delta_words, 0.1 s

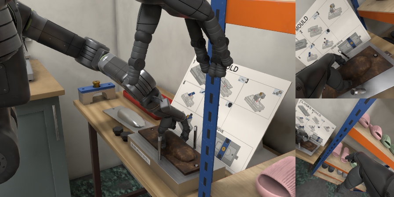R 34 118 400, 0 100 0, 92 0 40, 96, tips 15 -12 123, 21 106 124, 4 106 125, -13 107 122, -28 104 102. L 72 456 797, -1 100 0, -87 -1 -49, 49, tips 16 -16 125, 24 -80 125, 7 -80 125, -10 -42 56, -22 -41 51. Base. Camera 524, 0 37 93, 100 1 0

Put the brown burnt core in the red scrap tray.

R right 0 tipaway 0 L right 1 up 20 near 1 tipaway 0 close 14t504451481i497528493m499526492r500500501l501501501 B500500500
